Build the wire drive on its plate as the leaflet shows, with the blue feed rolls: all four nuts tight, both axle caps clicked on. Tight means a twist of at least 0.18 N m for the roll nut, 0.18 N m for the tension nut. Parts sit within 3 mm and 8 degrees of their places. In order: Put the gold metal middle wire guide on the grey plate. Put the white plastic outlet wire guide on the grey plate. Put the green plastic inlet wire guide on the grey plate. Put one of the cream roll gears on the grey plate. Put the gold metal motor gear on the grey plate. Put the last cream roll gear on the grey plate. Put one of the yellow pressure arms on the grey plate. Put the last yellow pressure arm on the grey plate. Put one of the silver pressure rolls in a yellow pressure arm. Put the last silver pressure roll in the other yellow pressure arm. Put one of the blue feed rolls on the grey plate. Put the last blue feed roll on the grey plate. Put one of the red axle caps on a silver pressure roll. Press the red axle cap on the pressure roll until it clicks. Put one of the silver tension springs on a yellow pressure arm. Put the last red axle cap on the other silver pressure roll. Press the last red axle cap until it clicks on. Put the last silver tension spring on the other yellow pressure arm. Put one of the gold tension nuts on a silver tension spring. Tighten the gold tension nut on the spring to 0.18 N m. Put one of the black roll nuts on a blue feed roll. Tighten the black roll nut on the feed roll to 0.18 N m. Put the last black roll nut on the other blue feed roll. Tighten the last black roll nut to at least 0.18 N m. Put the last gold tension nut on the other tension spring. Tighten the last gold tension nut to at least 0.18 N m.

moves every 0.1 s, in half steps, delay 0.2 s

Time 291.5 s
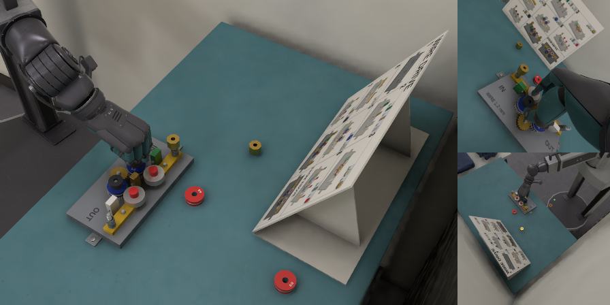C551 R454706413500600499600500504014t515524622i515571623m506535586r492531578l482532570e412653428

R502500497503390499500m500501501
R501502498504390500500
R501502498503390502500i500503500
R501506498502422501500t500504500i500499500
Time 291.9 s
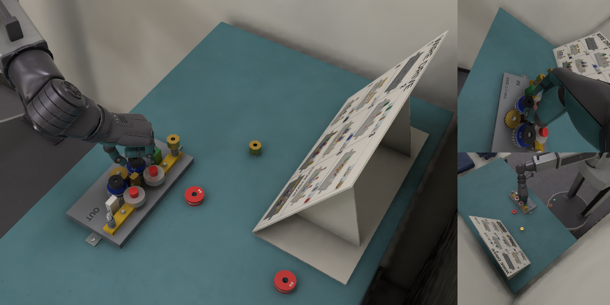C551 R454705413501600499574500567014t515524622i515570623m506536587r492531578l482532570e424653410

R501514498502464501500t500507500i500495500
R500516500t500510501i500492500
Rt500510500i501491499
Rt501503499i501498500
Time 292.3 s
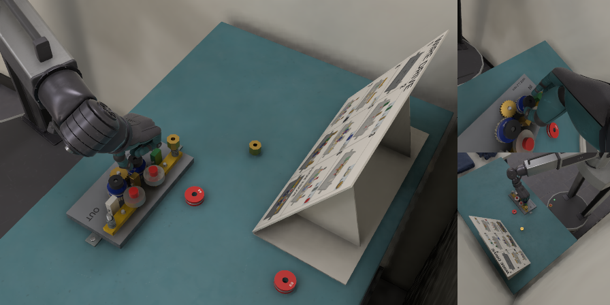C551 R454707413501600500537500593010t515528622i515569623m506536587r492531578l482532570e432655405

Rt502510496i502492499m500499497r500499497l501500498
R501502498502516501500t502517493i502485497m500498496r500499496l502499496
R501500498502538501500t502518493i502484496m500498496r500499496
R500500500500566500500t502520493i502481496m500498496r500499496l502499496
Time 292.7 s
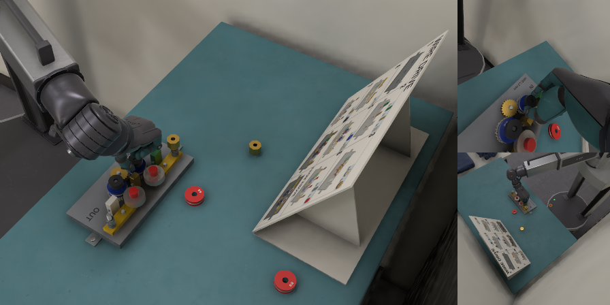C551 R454708412500600500541500591007t515529622i516567623m506535585r492530576l482532568e431656405

R500500500498592499500m501498496r500499496l501499496
R498498499500606500500m501499496r500499496
R498500499500608500500t503520493m500499496r500499496l501499496
R498500499498610499500t505521493m500499496r500499496l501500496
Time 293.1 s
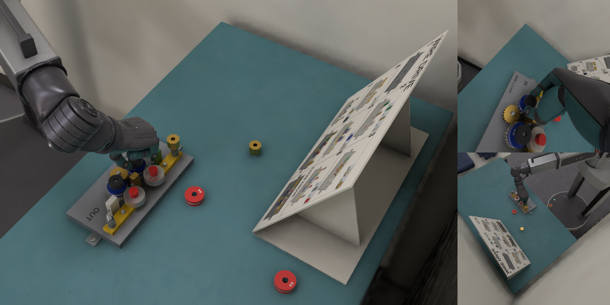C551 R455708413500600500580500560005t514529622i516565623m507533581r492529573l483531564e419655414

R498498499497610501500i502484496m500499496r500499496
R498498499497610501500t506521493m500499496r500499496
R498500499498610499500m500499496r500500496l500500498
R500498500498606499500
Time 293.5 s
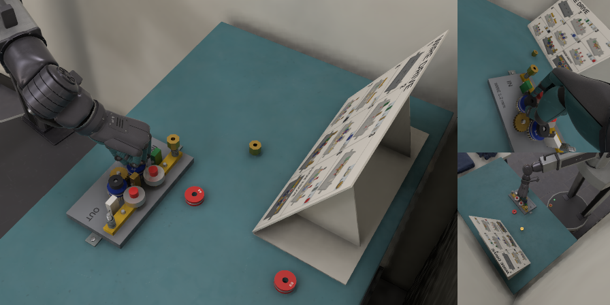C551 R454708413499600501597501476004t513530622i516565623m507532575r492528568l484530559e412654434

R500498500497602501500i502483496m500500497r500500497l500501499
R500500500496600503500
R502500501496602503500m500501498r500500497l500501500
R502500501497604501500
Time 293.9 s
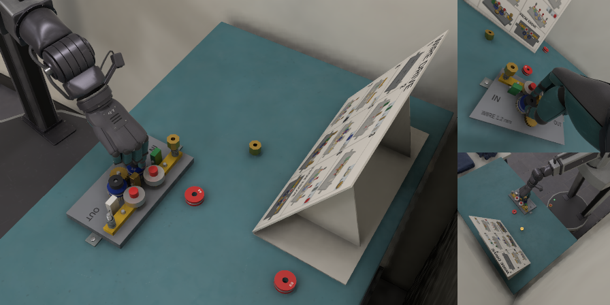C551 R454708413501600501554501416004t514530622i516566623m507532572r492528565l483531557e418654450

R501500498499608502500
R501500498498610503500
R501500498500610504500
R502498497500590504500
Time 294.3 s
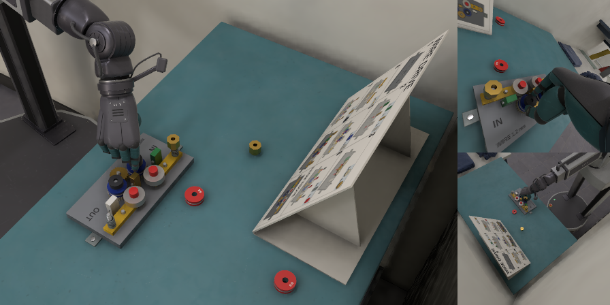C551 R454708413502600500480501402004t514530622i515566623m507532571r492528564l483531557e435655454

R502498497500548504500
hold
hold
Rt506520493m500500499r499501499
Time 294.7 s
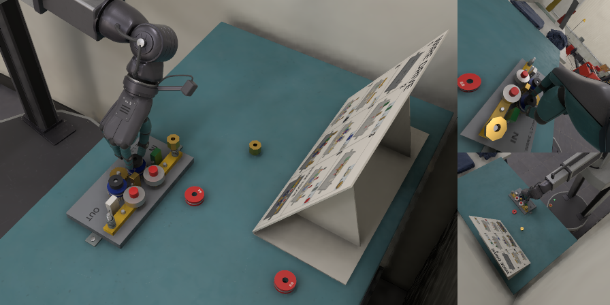C551 R455708413500600499443500418004t514530622i515566623m507532571r492528564l483531557e447655451

R499500497500502500500
R499496497t503511496i501490498r500500499
R499488497500500500500t500501500i500499500m500500501r500499500
R499484497500490500500t499500500i500501500
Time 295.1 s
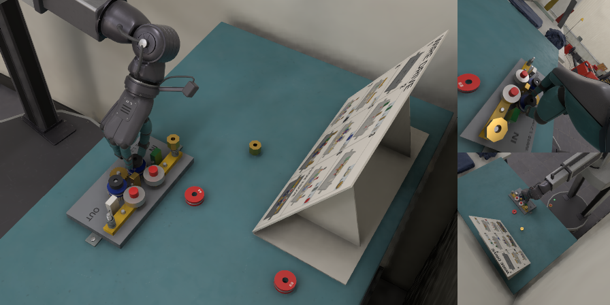C551 R454708413500600499442500419004t515530622i515566623m507533570r492529564l483531557e447655451

R498486499500470500500t499500500
R500496500500442500500t499500499i500501500
R500500500500414500500t500498500i500502500
R500500500501398498500t500495500i500505500m500500505r500500503l500501504
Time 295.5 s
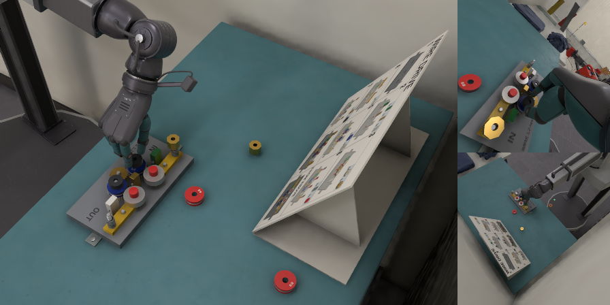C551 R454706413500600499461499408005t514529622i515567623m507533571r492528565l483531557e441653453

R498500499501392498500i500504500m500500507r499502507l500500508
R498500499499392497500m500502511r499502507l500500510
R499500497499396497500t501498500r500501506l500500506
R499498497499398497500t501499500m499502506r500501503
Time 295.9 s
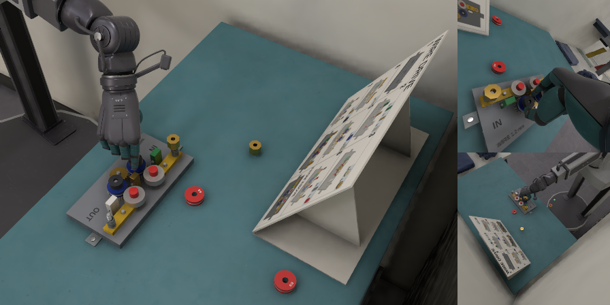C551 R454706413499600500526501403012t514525622i515571623m507533576r492529570l482531562e423652453

R500500496501400498500m499502504r500501503l500501502
R498500495501400498500l500501502
R500500496502396497500i500499500m500501503r500501503l500501502
R501500498502392497500m500501502l500501502
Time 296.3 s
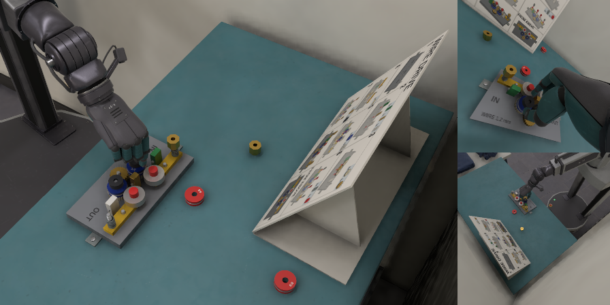C551 R454706413499600500588501453014t515524622i515572623m506535585r492530576l482532567e412652441

R501500498504390497500
R501500498503390499500l500500503
R502500497503390499500
R503500499503390499500l500500501
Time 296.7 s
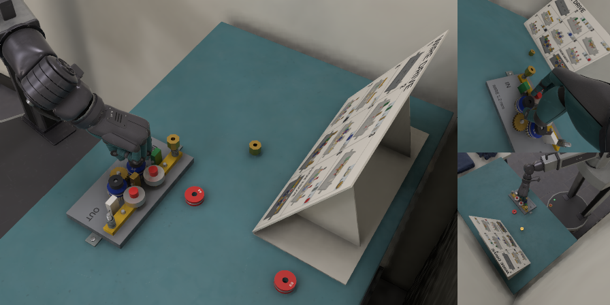C551 R454706413500600499598501520014t515524622i515571623m506536587r492531577l482533568e414653421

R501500498504390500500l500500501
R501502498503396502500t500502500i500499500
R504510497503434502500t500506500i500496500
R503518499502474501500t500509500i500493500
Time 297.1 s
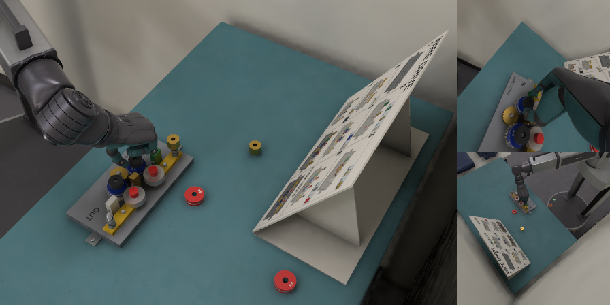C551 R454706413500600499547500588014t515524622i515571623m506536587r492531578l482532570e429653406

R500514500t500511500i501490499
Rt500503499i500497500
Rt501510496i501491498m500499497r500500497l501500498
R501502498502504501500t502517493i502484497m500498496r500499496l501499496
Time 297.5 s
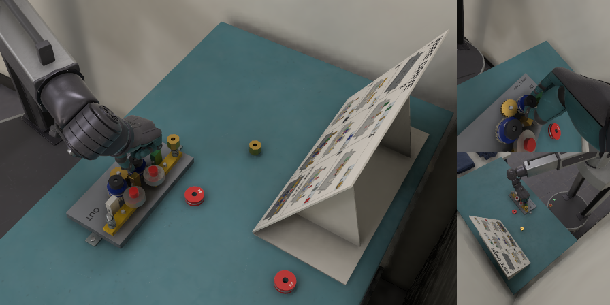C551 R454708413500600500537500593008t515528623i515567623m506536587r492531578l482532570e432656405

R501500498502522501500t503519493i503482496m500498496r500499496l502499496
R500500500500546500500t503519493i503482496m500498496r500499496l502499496
R500500500500574500500m501498496r500499496l502500496
R498500499500596500500m501499496r500499496l501499496
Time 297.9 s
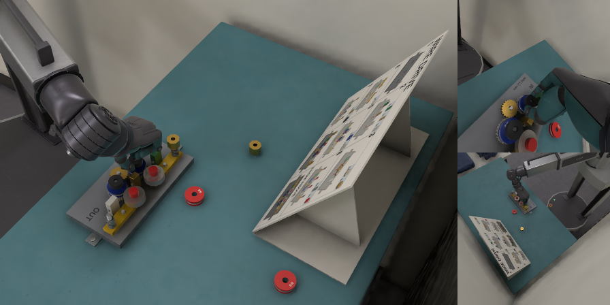C551 R454708413500600500551500586006t515529622i516566623m506534582r492530574l483531566e429656406

R498500499500608500500m500499496r500499496l501499496
R500500500498610499500m500499496r500499496l500499496
R500500500498610499500m500499496r500499496
R498500499498610499500m500499496r500499496l500500498
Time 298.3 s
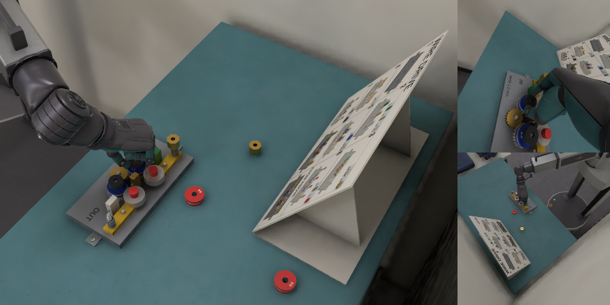C551 R454708413499600501592500538005t515529622i517566623m507533578r492529570l484530561e415655420

R500500500497610501500m500499496r500500496l500501498
R500498500497610501500
R500498500498606499500t503518494m500500497r500500497
R500498500498602499500
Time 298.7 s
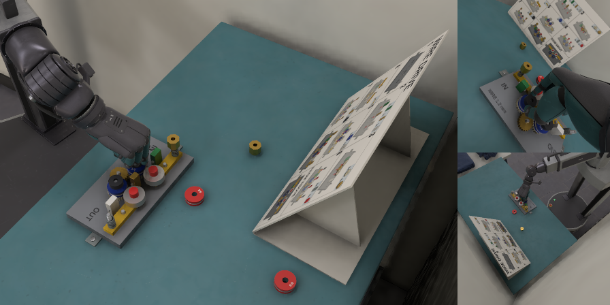C551 R454708413499600501592501461004t515530622i517566623m507532573r492528566l483531558e412654440

R500500500497600501500m500501498r500500497
R502500501498602503500
R502500501498606503500
R501500498498608503500
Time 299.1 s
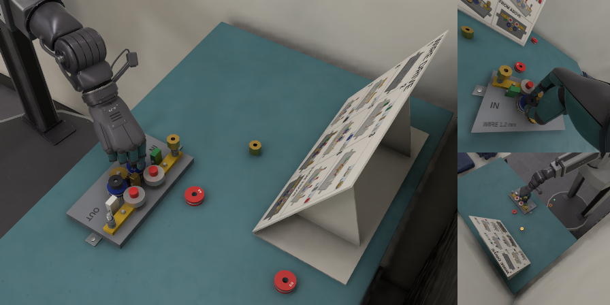C551 R454708413501600501541500409004t515530622i517566623m507532571r492528564l483531557e422654453

R501500498499610502500
R501500498499610502500
R501498498500580504500
R501498498500536504500
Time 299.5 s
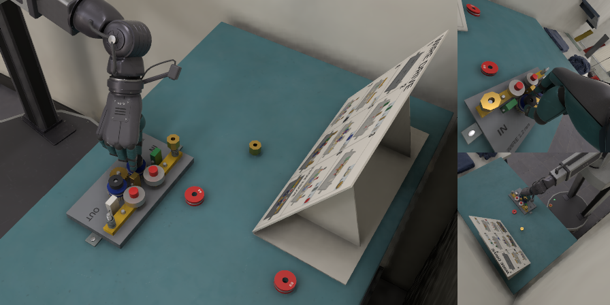C551 R454708413502600500456500410005t516530622i517566623m507533570r492528564l483531557e442655453

hold
hold
R499490497t502516494i501483496
R499484497500496500500t501507498i500492499r500500499
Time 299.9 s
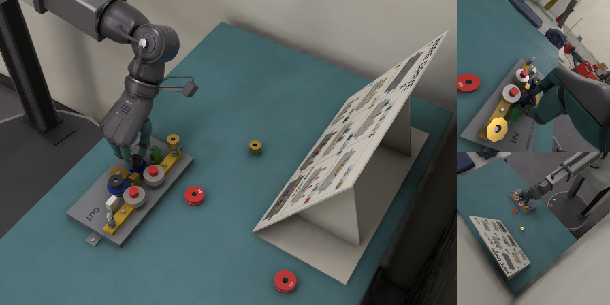C551 R454708413500600499442499418005t516530622i516566623m507533570r492528564l483531557e447655451

R499484497500480500500t501500500i501500500r500500501
R498490499500456500500t500499500i501501500r499500500
R500498500501428498500i500504500r500500499
R501500498501406498500t499495500i499505500m500501506r500500503l500500502
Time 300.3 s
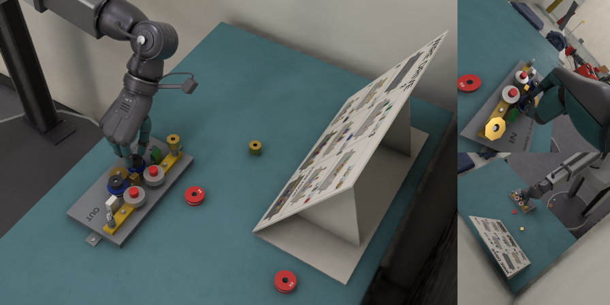C551 R454706413500600499451499413002t516531621i517564623m507533570r493528565l483531557e443653453

R498500499500396500500t499494500i499505500m500499507r500499505l500500508
R498500499500394500500i499503500m500502508r499502509l500500506
R498500499499394497500m500500507r499501506l500501509
R499500497500398496500t500499500m500501506r499501504
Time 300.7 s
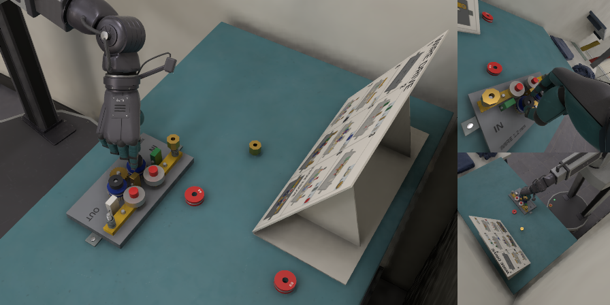C551 R454706413499600500525501403012t515525622i516571623m507533577r492528570l483531562e425652454

R497500496499400497500m500501505r500501503l499501504
R500500496501398498500r500501502l500501502
R500500496502396497500m499501503r500501502l500501502
R502500497502394497500m499501503r500501502l500501502
